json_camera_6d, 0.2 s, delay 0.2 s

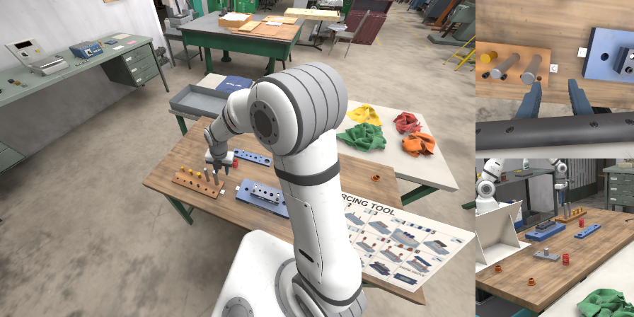R -72 58 722, 1 63 78, 98 15 -13, 37. Base. Camera 766, 0 -62 -79
{"arm": {"position": [-0.072, 0.058, 0.722], "rotation": [0.193, -0.762, 0.618, 0.981, 0.145, -0.128], "gripper": 0.037}, "base": [0.000, 0.000, 0.000]}

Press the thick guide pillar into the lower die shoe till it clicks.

{"arm": {"position": [-0.111, 0.045, 0.729], "rotation": [-0.130, -0.768, 0.627, 0.991, -0.106, 0.076], "gripper": 0.037}, "base": [0.000, 0.000, 0.000]}
